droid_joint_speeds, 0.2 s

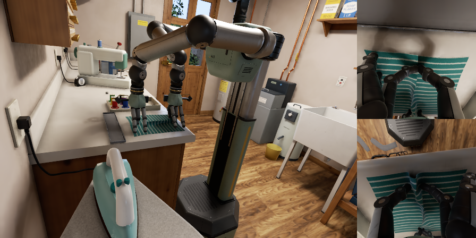R joints 94 2 -112 107 -68 -3 104, 387 38 18, 1 0 -100, 2 100 0, 18, tips 0 -20 144, 23 98 133, 0 16 146, -23 101 130. L joints 94 8 -117 75 -65 11 -112, 577 42 16, 0 0 -100, -1 -100 0, 0, tips 0 10 143, 23 -85 142, 0 -2 141, -23 -85 142. Torso joints 823. Base. Camera 771 838 391, -43 -82 -38, -90 42 12

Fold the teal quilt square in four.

[0.00, 0.00, 0.00, 0.01, 0.00, 0.00, 0.00, 0.92, 0.000, 0.010, -0.001, 0.000, 0.000, 0.000, 0.000, -0.014, 0.000, 0.000, 0.000, 0.000, 0.00, 0.00, 0.00, 0.01, 0.00, 0.00, 0.00, 1.00, 0.000, -0.020, 0.000, 0.000, 0.000, 0.000, 0.000, 0.020, -0.003, 0.000, 0.000, 0.000, 0.000, 0.000, 0.000, 0.00]
